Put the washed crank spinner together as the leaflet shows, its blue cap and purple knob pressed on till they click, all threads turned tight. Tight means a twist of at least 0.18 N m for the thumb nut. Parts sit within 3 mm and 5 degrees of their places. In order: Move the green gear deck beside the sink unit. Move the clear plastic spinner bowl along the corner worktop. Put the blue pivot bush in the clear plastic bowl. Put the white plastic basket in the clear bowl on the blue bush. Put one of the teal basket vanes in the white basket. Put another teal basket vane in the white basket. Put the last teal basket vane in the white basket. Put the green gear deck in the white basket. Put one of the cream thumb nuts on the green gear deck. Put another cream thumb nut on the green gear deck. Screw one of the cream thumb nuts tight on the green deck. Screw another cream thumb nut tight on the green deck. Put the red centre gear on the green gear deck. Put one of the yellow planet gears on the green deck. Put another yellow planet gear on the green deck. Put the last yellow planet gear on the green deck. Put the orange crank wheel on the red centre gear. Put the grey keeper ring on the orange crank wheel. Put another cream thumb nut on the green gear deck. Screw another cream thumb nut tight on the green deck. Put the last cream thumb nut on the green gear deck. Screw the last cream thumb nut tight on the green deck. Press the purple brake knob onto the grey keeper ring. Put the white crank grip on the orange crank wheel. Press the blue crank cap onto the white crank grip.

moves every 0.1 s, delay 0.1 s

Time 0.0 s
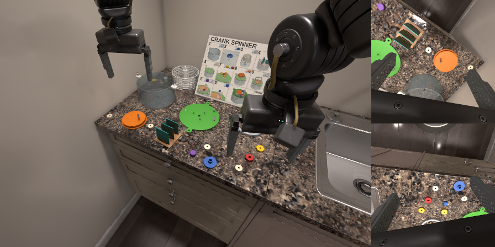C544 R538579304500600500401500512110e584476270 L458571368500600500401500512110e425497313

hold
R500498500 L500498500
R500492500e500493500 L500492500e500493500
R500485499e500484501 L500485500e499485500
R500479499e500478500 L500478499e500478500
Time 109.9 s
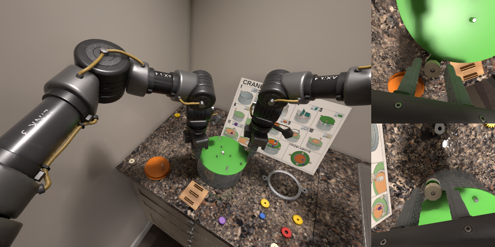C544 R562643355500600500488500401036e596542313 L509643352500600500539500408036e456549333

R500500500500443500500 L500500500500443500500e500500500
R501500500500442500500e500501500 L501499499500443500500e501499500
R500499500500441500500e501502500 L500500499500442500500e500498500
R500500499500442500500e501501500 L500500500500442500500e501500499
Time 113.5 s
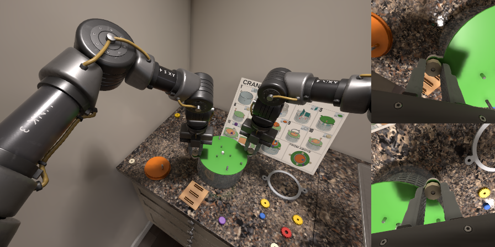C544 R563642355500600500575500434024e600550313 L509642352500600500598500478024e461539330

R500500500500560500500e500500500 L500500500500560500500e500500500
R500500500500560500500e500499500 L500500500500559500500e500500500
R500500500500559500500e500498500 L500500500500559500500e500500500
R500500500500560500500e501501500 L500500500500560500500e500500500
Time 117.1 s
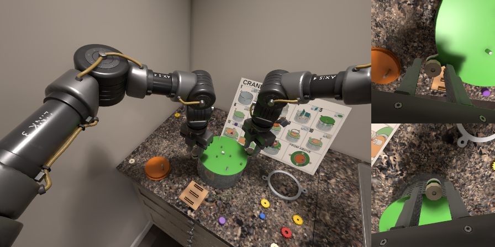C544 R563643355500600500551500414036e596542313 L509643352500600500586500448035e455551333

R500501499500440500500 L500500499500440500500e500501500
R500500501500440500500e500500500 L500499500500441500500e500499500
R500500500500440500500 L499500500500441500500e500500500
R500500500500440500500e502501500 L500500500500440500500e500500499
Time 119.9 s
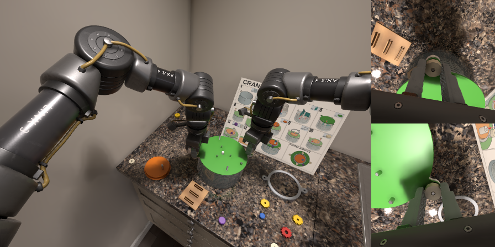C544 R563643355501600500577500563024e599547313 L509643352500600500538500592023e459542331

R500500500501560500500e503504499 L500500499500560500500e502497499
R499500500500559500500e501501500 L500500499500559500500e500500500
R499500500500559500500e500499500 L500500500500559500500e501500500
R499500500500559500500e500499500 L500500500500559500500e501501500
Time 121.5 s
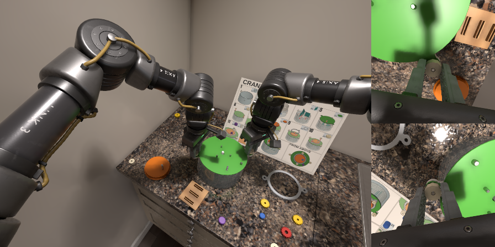C544 R563643355500600500406500466024e600551313 L509643352500600500433500426023e461539330

R499500500500556500500 L500501500500556499500
R499500501500535500500 L500500500500535500500
R500500501500513500500 L500500500500513500500
R500500500
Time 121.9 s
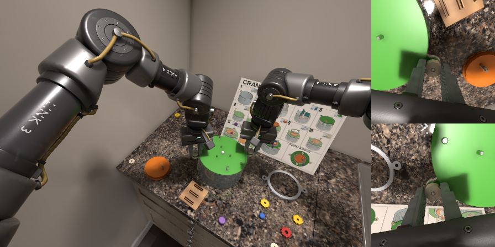C544 R562643355500600500404500529024e601553313 L509643352500600500402500480023e464535329

R499500500500500500500
hold
hold
R500500500500500500512 L500500500500500500513
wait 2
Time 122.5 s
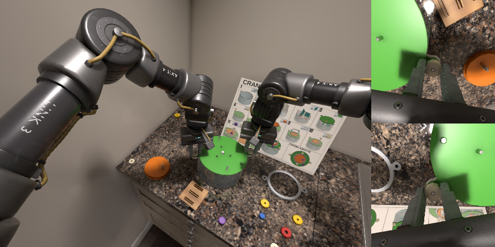C544 R563643355500600500404500529024e601554313 L509643352500600500402500481023e464535328

hold
R500500499500496500500 L500500500500496500500
R500500499500476500500 L500500500500476500500
R500500500500454500500 L500500500500454500500
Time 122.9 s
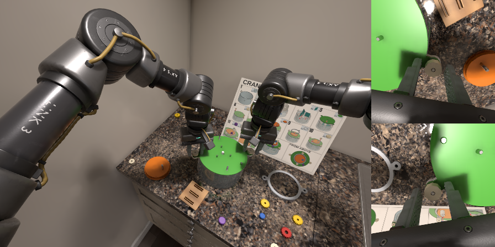C544 R563643355500600500404500527036e601554313 L509643352500600500402500479036e464535328

R499500500500443500500e495486501 L499500500500444500500
R499499500500441500500 L499500500500441500500
R500499500500441500500 L499500500500441500500
R500500500500441500500 L500500500501441500500
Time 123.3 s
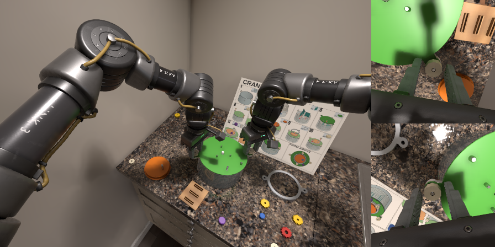C544 R562643355500600500411500454036e600549313 L509643352500600500442500418036e460540331

R500500500500441500500e493487501 L501500499501441500500
R500499500500440500500 L501500499500441500500
R500499499500441500500 L500500500500441500500
R500500499500441500500e497493500 L499500500500441500500
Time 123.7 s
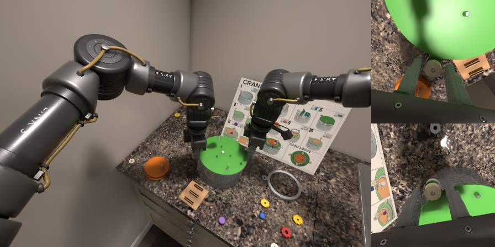C544 R562643355500600500478500402036e597544314 L509643352500600500526500403036e457546332

R500500500500441500500e499497500 L499500500500441500500e497508501
R500500500500441500500e500499500 L500500500500442500500e499504500
R501500500500441500500e501500500 L501500500500442500500e501500499
R501500500500440500500e501500500 L501500499500440500500e501498499
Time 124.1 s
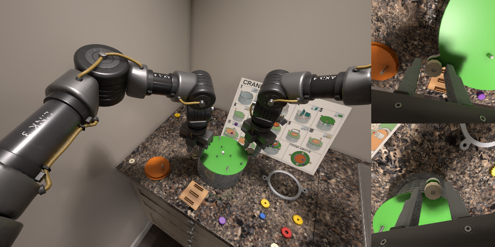C544 R562643355500600500559500420036e596542314 L509643352500600500590500456036e456551333

R500500500500441500500e501501500 L500500499500440500500e499500500
R499500500500441500500e501501500 L499500499500440500500e501500499
R499500500500441500500 L499500500500442500500e500501500
R500499500500440500500e501499499 L500500500500442500500e500500501
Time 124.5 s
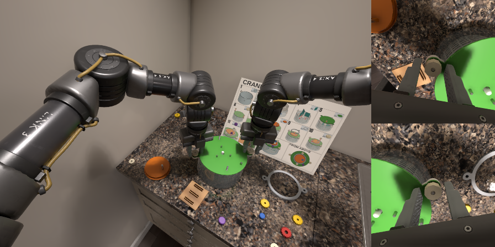C544 R563643355500600500600500493036e596542314 L509643352500600500591500541036e455550333

R500499499500440500500 L500500500500440500500e500500500
R500500499500441501500e502501499 L500500500500441500500e500500501
R500500500500441500500e503503500 L500500500500441500500e500499499
R500500500500441500500 L500500500500441500500e500499500
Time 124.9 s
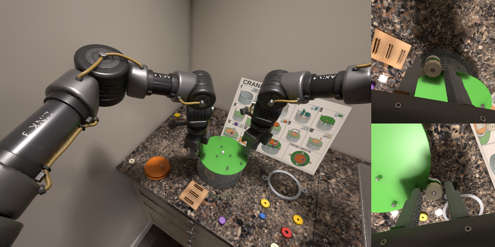C544 R562643355500600500569500572036e596541314 L509643352500600500529500596036e456550333

R500500500500441500500e500500500 L500500500500441500500e500500500
R500499500500441500500e501500500 L500499499500441500500e501500499
R500500500500441500500e501501500 L500500500500441500500e499502500
R500500500500444500464 L500500500500445500464
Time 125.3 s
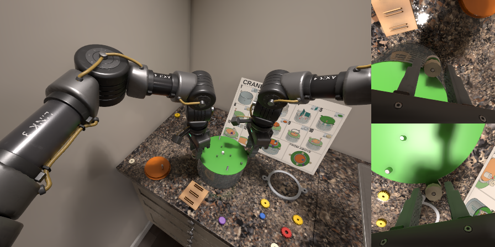C544 R562643355500600500490500600036e596542313 L509643352500600500446500584036e456550333

R500500500500465500500 L500500500500465500500
R500500500500487500500 L500499500500486500500
hold
R500500500500504500500 L500500500500504500500
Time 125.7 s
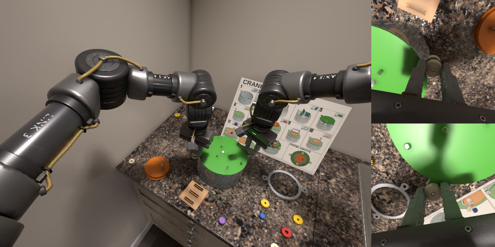C544 R563643355500600500441500581024e596540313 L509643352500600500411500545024e455553333

R500500500500524500500 L500500500500525500500
R500500500500546500500 L500500500500546500500e502488499
R500500500500558500500 L500500500500558500500
R500500500500559500500 L500500500500559500500e506483497
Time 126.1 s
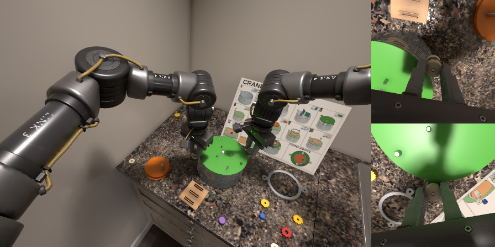C544 R563643355500600500471500596024e597543314 L509643352500600500431500572023e456551333

R500500500500560500500 L500500500500560500500
R500500500500560500500 L500500500500559500500
R500500500500560500500 L500500500500560500500
R500500500500559500500e503506500 L500500500500559500500e508484495
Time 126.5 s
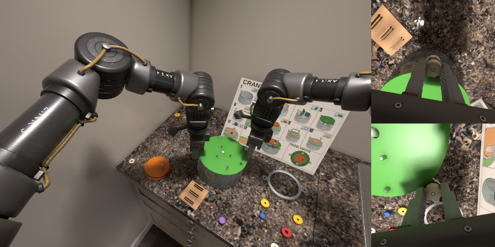C544 R563643355500600500555500584024e599548313 L509643352500600500510500599023e458544332

R500500500500560500500e501502500 L500500500500560500500e506487496
R499500500500560500500e500500500 L500500500501560500500e503494498
R499500500500559500500e501501500 L500500500501559500500e499499500
R499500500500559500500e500498500 L500500500500560500500e500500500
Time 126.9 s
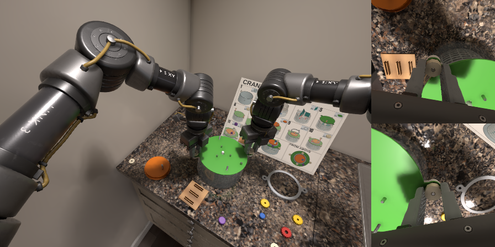C544 R563643355500600500599500513024e600550313 L509643352500600500582500557023e460540331

R499500500500559500500 L500500500500559500500e499499500
R499500500500559500500e500500500 L500500500500559500500e500500500
R499500500500559500500e501499500 L500500500500559500500e499500500
R499500500500559500500e500498500 L500500500500559499500e500499500
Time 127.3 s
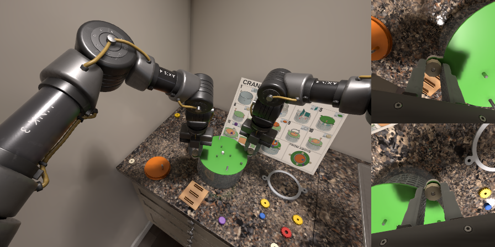C544 R563643355500600500573500432024e600551313 L509643352500600500596500473023e460540331

R499500500500560500500e501501500 L500500500500560499500e500499500
R499500500500559500500e500500500 L501500500500559500500e500500500
R499500500500560500500e500499500 L501500500500560500500e500501500
R499500500500560500500e500500500 L501500500500560500500e500500500
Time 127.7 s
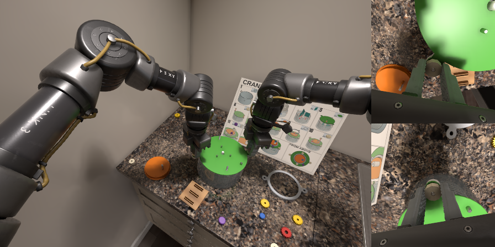C544 R563643355500600500496500400024e600551313 L509643352500600500542500409023e461539330

R499500500500559500500e500501500 L501500500500560500500e499500500
R499500500500560500500e500501500 L501500500500560500500e498502501
R499500500500560500500e499499500 L501500500500559500500e498502501
R499500501500559500500e501501500 L501500499499559500500
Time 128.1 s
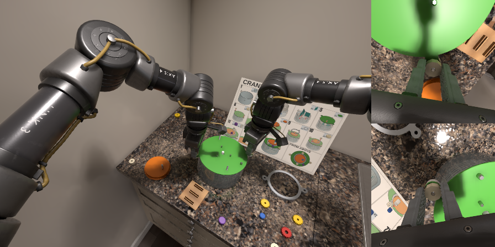C544 R563643355500600500421500439024e600551313 L509643352500600500457500410023e460540331

R499500501500559500500 L501500499499559500500
R499500500500556500500 L500500499500556500500
R499500500500536500500e502505500 L500500499500536500500
hold
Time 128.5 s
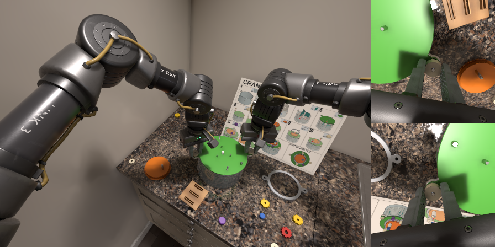C544 R563643355500600500402500519024e601553313 L509643352500600500404500472023e462536329

hold
R499500500500500500500 L500500500500500500500
hold
hold
hold
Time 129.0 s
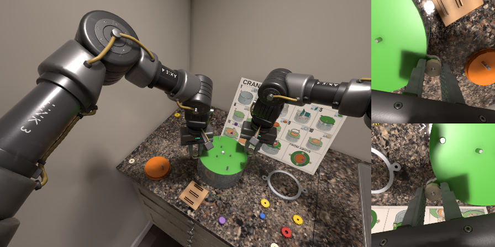C544 R563643355500600500405500531024e601553313 L509643352500600500401500484023e463535329

R500500500500500500512 L500500500500500500512
hold
R500500499
hold
hold
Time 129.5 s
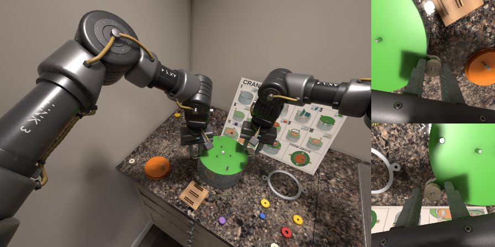C544 R563643355500600500405500531036e601553313 L509643352501600500401501484023e463535329

hold
hold
hold
R500500500500496500500 L500500500500496500500
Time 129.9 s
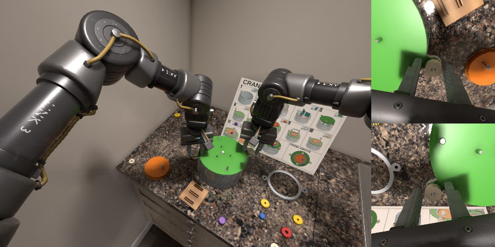C544 R563643355500600500405500531036e601553313 L509643352501600500401501484035e463535329

R500500500500475500500 L500500500500476500500
R500500500500454500500 L500500500500454500500
R499499500500443500500e495487501 L499500500500443500500
R499499500500441500500 L499500500500441500500
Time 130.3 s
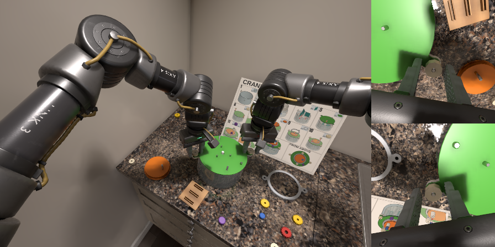C544 R563643355500600500400500497036e600552313 L509643352500600500412500452035e461538330

R500500500500440500500 L500500500500440500500
R500500500500441500500e494487501 L500500499500441500500
R500500500500440500500 L500499500500440500500
R500499500500441500500 L500500500500440500500
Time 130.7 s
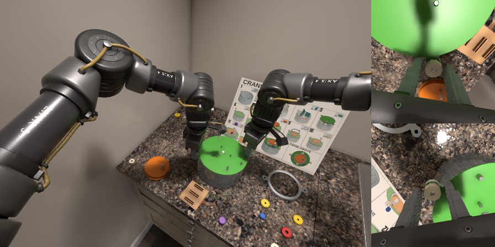C544 R563643355500600500438500422036e598546313 L509643352500600500480500402035e458544332

R500500500500441500500 L500501499500441500500
R499499500500440500500e497494500 L500500500500441500500
R500500499500440500500e500499500 L500500500500440500500e498506500
R500500500500441500500 L500500500500440500500e500499500
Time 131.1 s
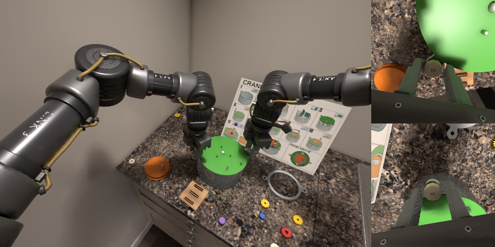C544 R563643355500600500520500402036e596543314 L509643352500600500562500422035e456551333

R501500500501441500500e501499500 L501499500500441500500e500498499
R500499499500441500500e503502499 L500500499500441500500e501499500
R500500499500441500500e502502500 L500500499500441500500e500500499
R500500501500440500500e501501500 L500500500500440500500e500500500
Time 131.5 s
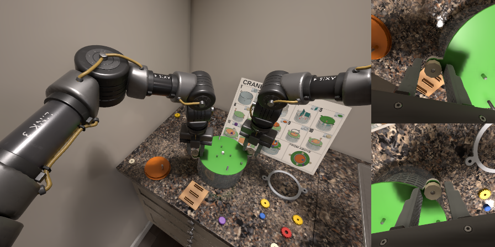C544 R563643355500600500588500452036e596542314 L509643352500600500600500497035e456551333

R500500500500441500500e501501500 L499500500500441500500e502499499
R500500500500441500500 L500500500500440500500e500499500
R500499500500441500500e500499500 L500499499500441500500e501501499
R500499500500440500500 L500499499500440500500e500500500
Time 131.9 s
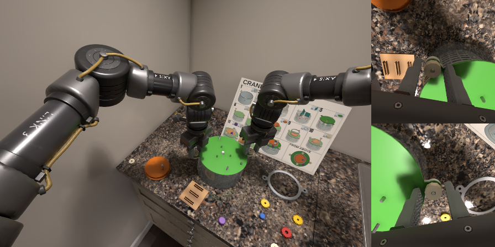C544 R563643355500600500593500535036e596542313 L509643352500600500567500575035e456550333

R500500499500440500500e501502500 L500500500500440500500e499501501
R500500500500440500500e502503500 L500500500500440500500e500500500
R500501500500440500500e501501500 L500500500500440500500e500499500
R500500500500440500500e500501500 L500500500500440500500e499500501
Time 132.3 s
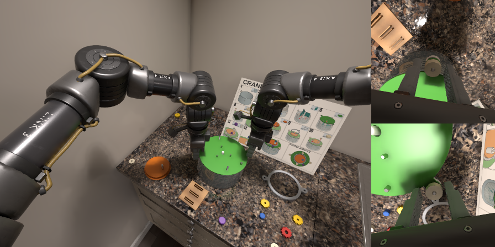C544 R563643355500600500533500594036e596542314 L509643352500600500486500599035e456551333

R500499500500441500500 L500500500500441499500e499499500
R500500500500444500464 L499500500500444499465
R499499500500464500500 L499500500500464500500e500503500
R499499499500487500500
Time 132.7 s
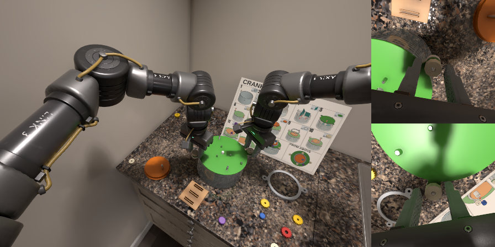C544 R563643355500600500450500587036e595540314 L509643352500600500416500554034e455551333

L500500500500498500500
hold
hold
R500501500500503500500 L500500500500504500500
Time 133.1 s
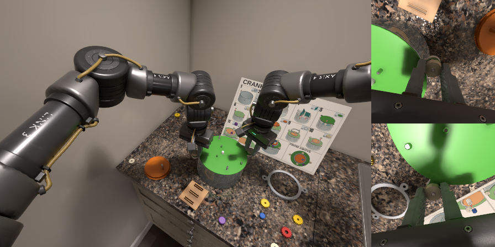C544 R562643355500600500440500580024e595539314 L509643352500600500410500543023e455551333

R500501500500519500500 L500500500500523500500
R500501500500537500500 L500500500500544500500
R501501500500547500500 L500500500500554500500e507484497
R501501500500548500500 L500500500500556500500
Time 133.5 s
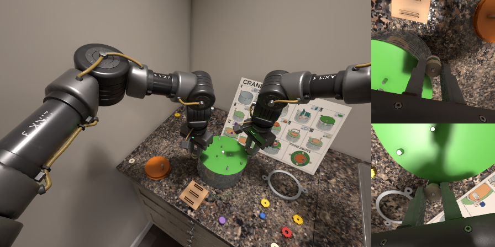C544 R562643355500600500464500593024e596541314 L509643352500600500429500570023e456549333

R501501500500549500500 L500500500500557500500
R501501499500549500500 L500500500501556501500
R500501499500548500500 L500500500501555500500
R500501499500548500500 L500500500500556500500
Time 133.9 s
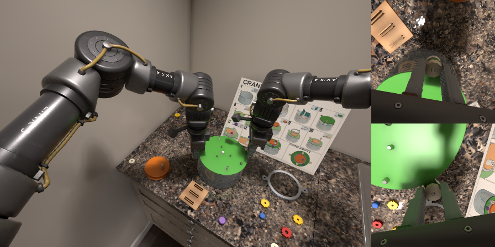C544 R562643355500600500532500595024e598546313 L509643352500600500502500600023e459543332

R500501499500548500500 L500500500500556500500
R500501499500549500500 L500500500501556500500e502497499
R500501500500549500500e501503500 L500500500501557500500
R500501500500548500500 L500500500500557500500e499499500
